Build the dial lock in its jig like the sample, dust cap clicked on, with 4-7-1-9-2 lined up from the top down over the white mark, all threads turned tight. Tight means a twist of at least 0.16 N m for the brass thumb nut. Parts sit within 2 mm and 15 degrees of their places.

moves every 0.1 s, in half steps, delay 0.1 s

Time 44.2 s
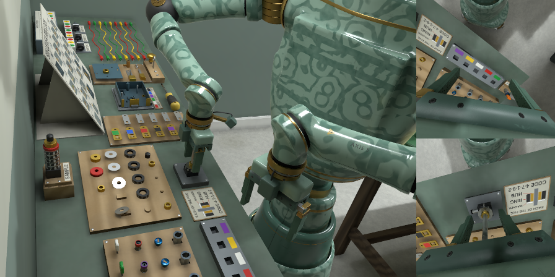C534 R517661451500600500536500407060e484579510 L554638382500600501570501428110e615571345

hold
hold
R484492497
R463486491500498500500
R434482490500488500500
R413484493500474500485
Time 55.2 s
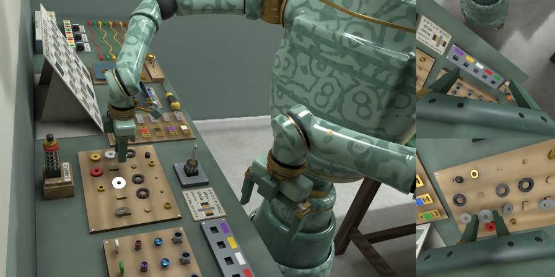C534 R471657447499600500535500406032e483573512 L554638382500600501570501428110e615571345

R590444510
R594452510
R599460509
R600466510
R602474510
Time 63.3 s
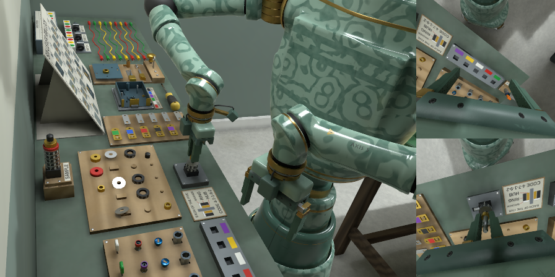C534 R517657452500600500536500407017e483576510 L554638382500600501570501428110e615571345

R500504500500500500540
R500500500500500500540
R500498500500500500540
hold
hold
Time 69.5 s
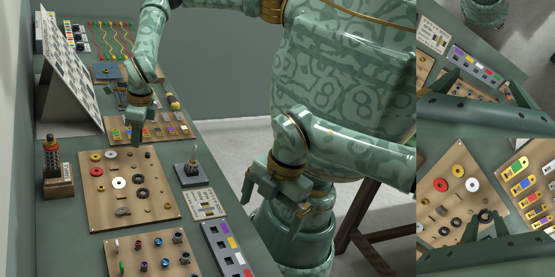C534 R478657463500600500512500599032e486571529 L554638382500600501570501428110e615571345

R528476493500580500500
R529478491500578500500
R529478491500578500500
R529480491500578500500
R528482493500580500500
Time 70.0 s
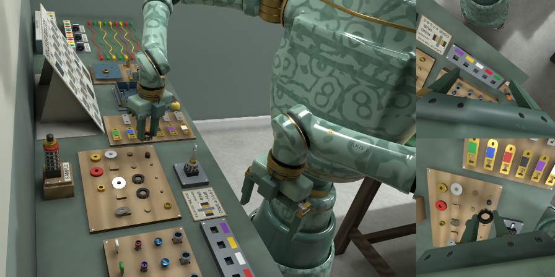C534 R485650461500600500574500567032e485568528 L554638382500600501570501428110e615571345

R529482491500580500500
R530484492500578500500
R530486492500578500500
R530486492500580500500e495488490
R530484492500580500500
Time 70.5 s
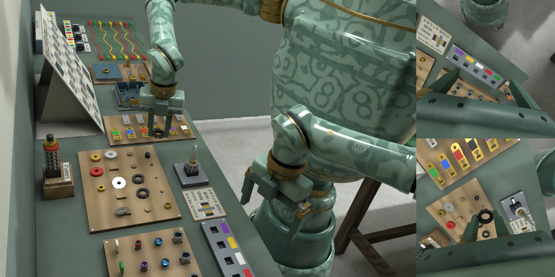C534 R493646459500600500600500502032e485567527 L554638382500600501570501428110e615571345

R533484490500580500500
R536486489500578500500
R537486490500578500500
R540486489500578500500
R547486487499578502500
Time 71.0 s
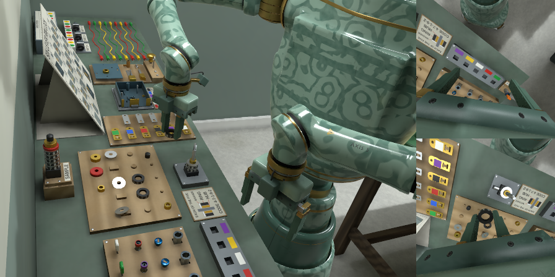C534 R501642456500600500577500436032e483564523 L554638382500600501570501428110e615571345

R552488484497574501500
R557492484498550499500
R554496485501526498500
R539502490
R521508495500502500500
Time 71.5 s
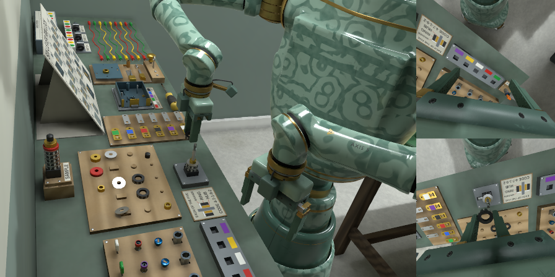C534 R514640452500600500535500406032e482564514 L554638382500600501570501428110e615571345

hold
R502502501
hold
hold
R500520500
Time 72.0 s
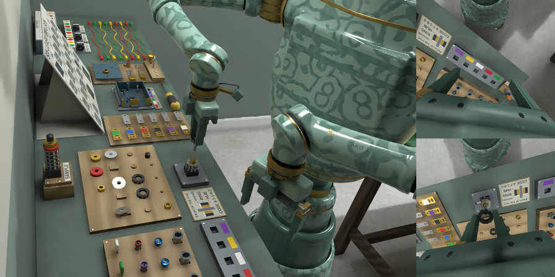C534 R517641452500600500534500406032e482565511 L554638382500600501570501428110e615571345

R500544500500498500500
R500564500
R499568502e504532489
R501554503e503524492
R502534501
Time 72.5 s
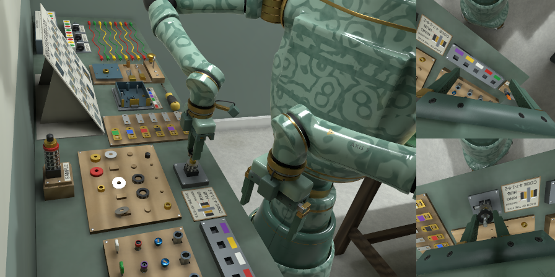C534 R517655452500600501535501406032e482571509 L554638382500600501570501428110e615571345

R500522500
R500516500
R500510500
R502504501500500500530
hold
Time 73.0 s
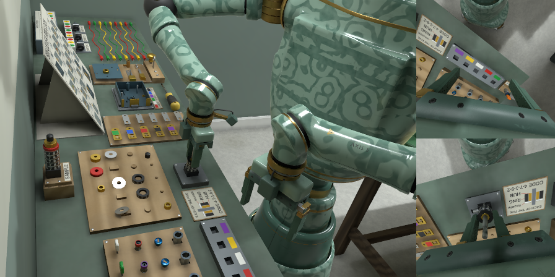C534 R517659451500600500535500406032e483575508 L554638382500600501570501428110e615571345

hold
hold
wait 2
R482492498
R461486497
R434484500
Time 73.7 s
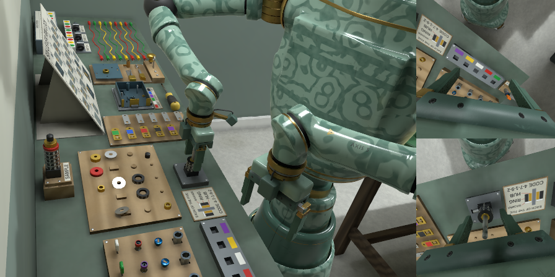C534 R516659451500600500535500406062e483574508 L554638382500600501570501428110e615571345

R414486504500500500485
R399490509
R395494514
R392498517
R393502520
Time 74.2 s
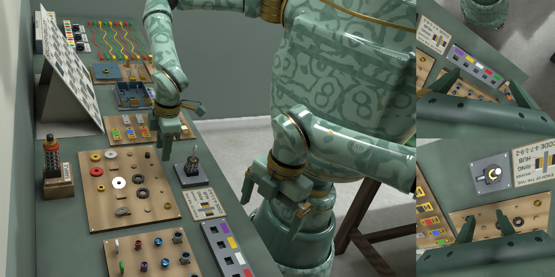C534 R493656453500600500535500406047e483570517 L554638382500600501570501428110e615571345

R394508524500498500500
R398512524
R412518522
R430520518
R456520512
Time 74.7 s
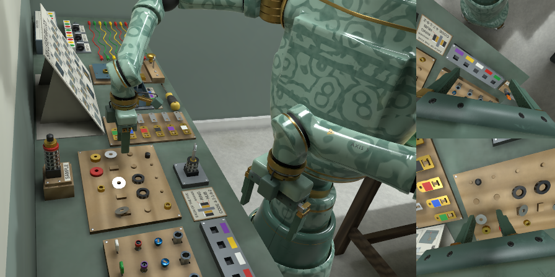C534 R467659458501600500536500407047e484570520 L554638382500600501570501428110e615571345

R477516505
R493510502
R499506502
R502502501
hold
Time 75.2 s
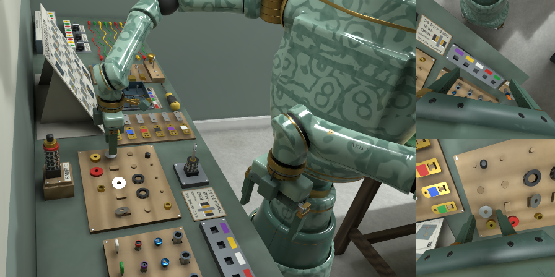C534 R460663460500600500536500407047e484572519 L554638382500600501570501428110e615571345

hold
hold
R500514500
R498530499
R498532499
R500522500
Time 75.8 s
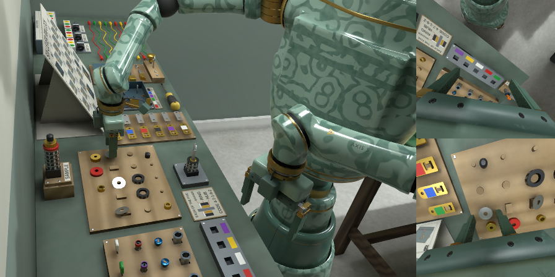C534 R460666460500600500536500407047e484574518 L554638382500600501570501428110e615571345

R502510501
hold
hold
R499500502500500500460
R500500500500500500460
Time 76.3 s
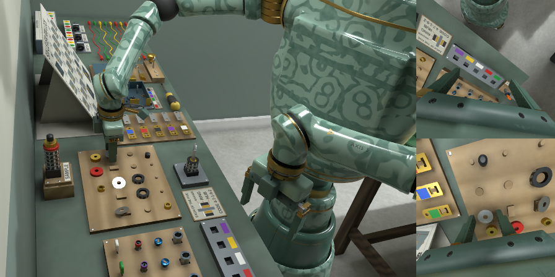C534 R460669460500600500536500407046e484576517 L554638382500600501570501428110e615571345

R500500500500500500467
hold
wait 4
R502480501
R508460501e497474514
R527440497
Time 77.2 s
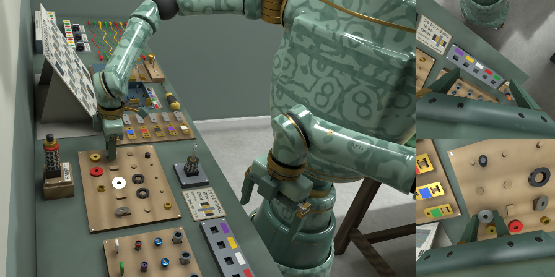C534 R460666460500600500536500407032e484575517 L554638382500600501570501428110e615571345

R549432492
R572432489500500500500
R587438488
R598446488
R603454485
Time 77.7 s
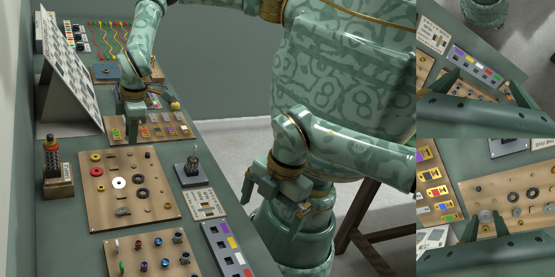C534 R476650458499600500536500407032e484567524 L554638382500600501570501428110e615571345

R605462484
R607468485
R609474485
R609480485e491494454
R594488486e491492448
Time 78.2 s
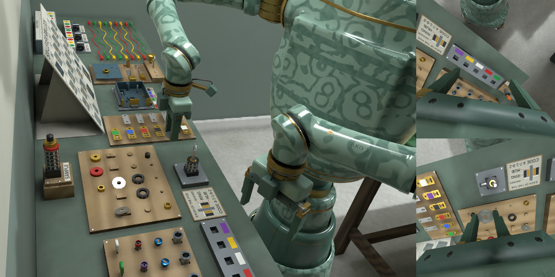C534 R504642454500600500536500407032e483564521 L554638382500600501570501428110e615571345

R572498489e493498453
R544506494e498508470
R524508498
R511506500
hold
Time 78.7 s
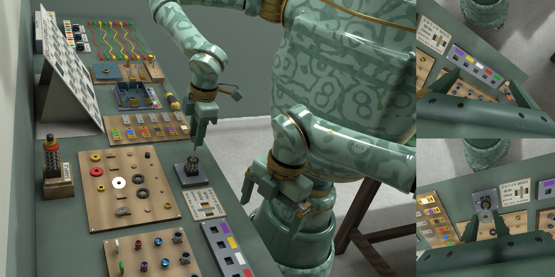C534 R517642452500600500536500407032e481564511 L554637382500600501570501428110e615571345

hold
hold
R499508502
R499520502
R500530500
R500536500
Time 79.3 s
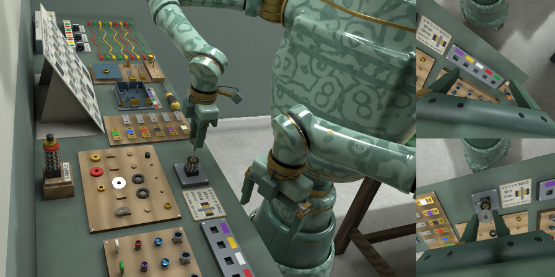C534 R517644452500600500536500407032e482566510 L554638382500600501570501428110e615571345

R502544501
R501550503
R501542503
R500526500
R500512500
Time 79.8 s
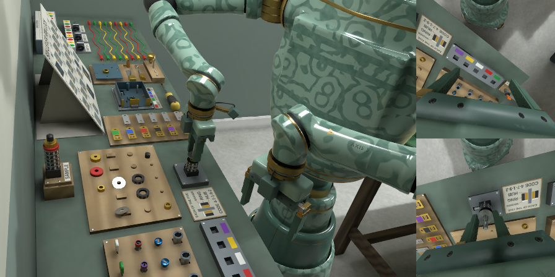C534 R517655452500600500536500407032e482572509 L554638382500600501570501428110e615571345

R500504500499500502530
hold
hold
hold
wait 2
R485492488
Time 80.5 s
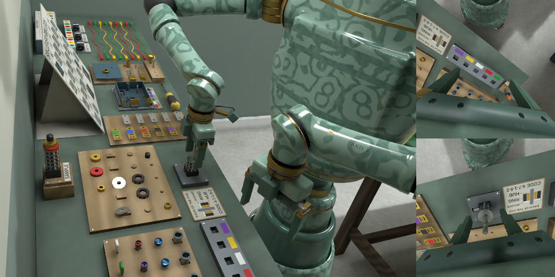C534 R517657452500600500536500407062e483574509 L554638382500600501570501428110e615571345

R470486470
R457486441
R456492415500500500470
R462504398
R470514392
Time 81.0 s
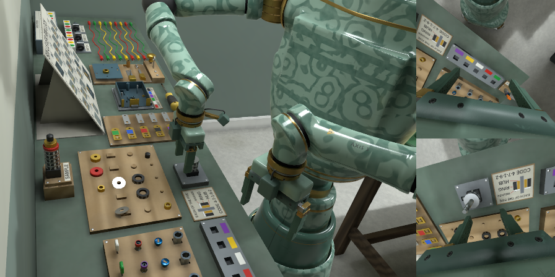C534 R509655441500600500536500407058e482572501 L554638382500600501570501428110e615571345

R481526404
R487532421
R494530449
R497522473
R499516491
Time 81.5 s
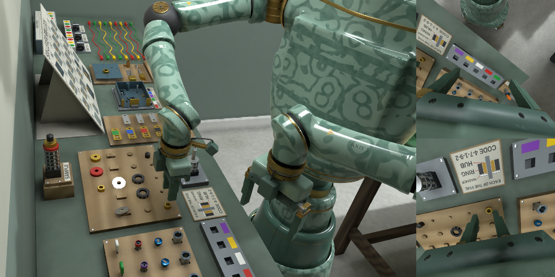C534 R504661418500600501536501407032e486577482 L554638382500600501570501428110e615571345

R501508498
hold
R502500501
hold
hold
R502516501
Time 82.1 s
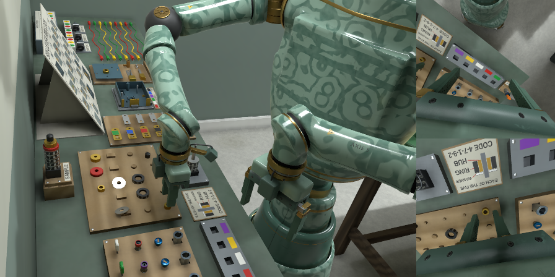C534 R504663417500600500536500407032e487579481 L554638382500600501570501428110e615571345

R502530501
R502532501
R499522502
R501512503
hold
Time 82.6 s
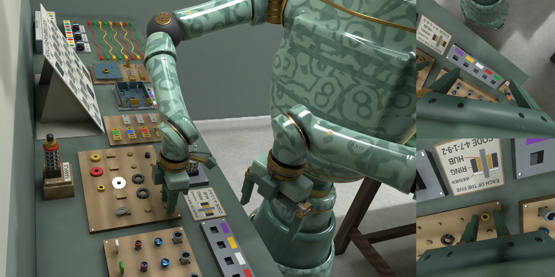C534 R504669417500600500536500407032e489582480 L554638382500600501570501428110e615571345

hold
R500498500500500500468
hold
hold
hold
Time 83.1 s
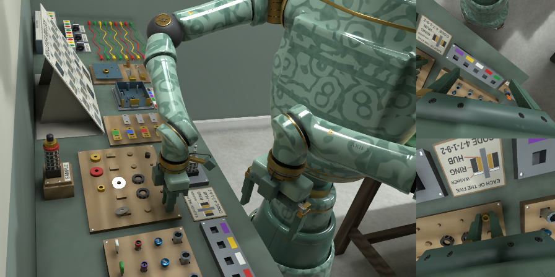C534 R504670417500600500536500407017e489583480 L554638382500600501570501428110e615571345

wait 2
R502482501
R503462503
R505440515
R510424531e477446528
R519420549
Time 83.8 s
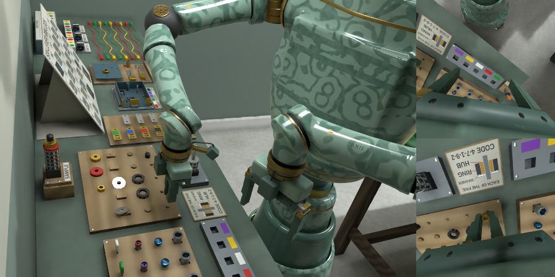C534 R505661419500600500536500407017e487578482 L554638382500600501570501428110e615571345

R524424564
R529436576
R533444581
R533454586
R533464586
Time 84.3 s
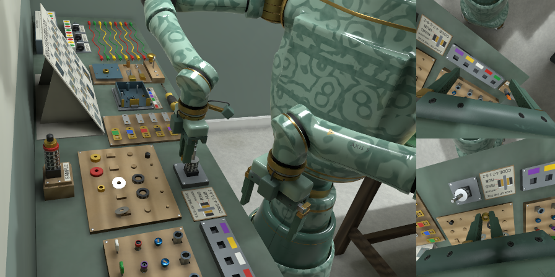C534 R512643437499600499536500407017e482566497 L554638382500600501570501428110e615571345

R529480576
R522494559
R513504534
R507508517
hold
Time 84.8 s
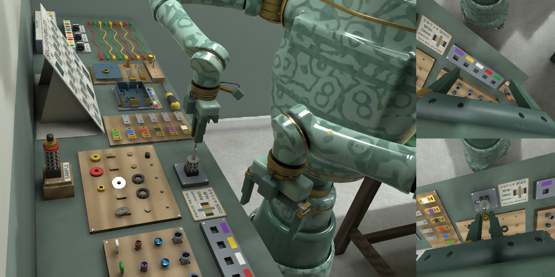C534 R517640451500600500536500407017e481563510 L554638382500600501570501428110e615571345

hold
R502500501
hold
R502502501
R500510500
R500520500
R500528500
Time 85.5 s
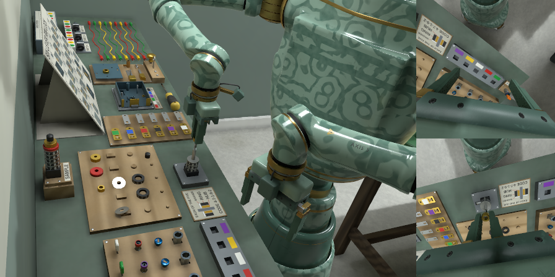C534 R517642452500600500536500407017e481564510 L554638382500600501570501428110e615571345

R500536500
R500548500
R501554503
R501544503
R500528500
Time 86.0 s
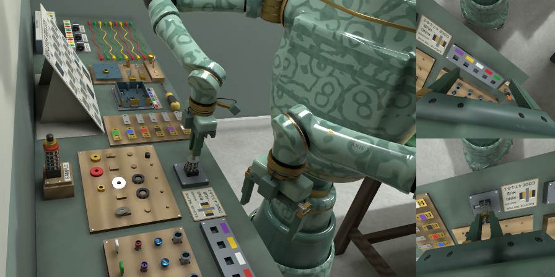C534 R517653452500600500536500407017e482571509 L554638382500600501570501428110e615571345

R500512500
R500504500500500500540
R500500500500500500540
R500498500500500500540
hold
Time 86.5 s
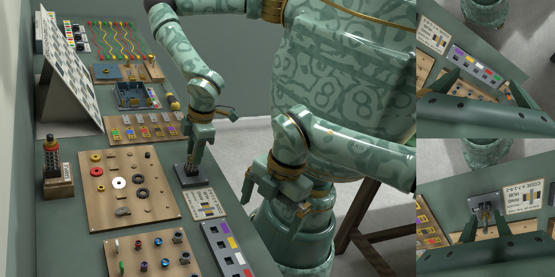C534 R517657452500600500536500407052e482573508 L554638382500600501570501428110e615571345

hold
hold
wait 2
R484494492
R463488479500498500500
R444486461500484500500
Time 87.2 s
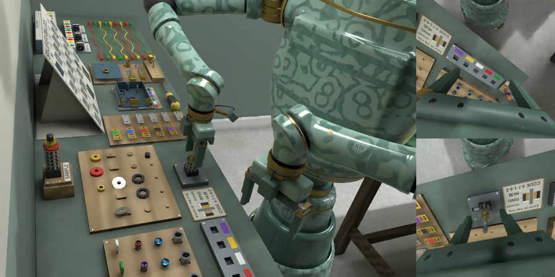C534 R516656451500600500536500407061e482572508 L554638382500600501570501428110e615571345

R435490450500464500485
R439498449500442500500
R451502458500426500500
R462506463500418500500
R466508465500416500500
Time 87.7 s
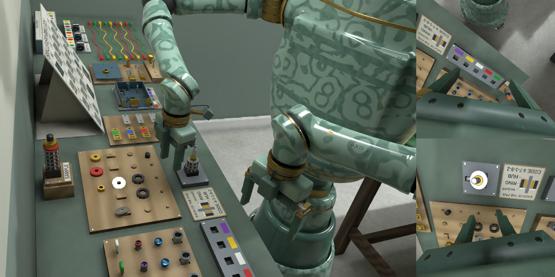C534 R501655440500600500568500427046e482571503 L554638382500600501570501428110e615571345

R464510464500416500500
R463512461500418500500
R461520459500428500500
R463528461500442500500
R474528472500468500500
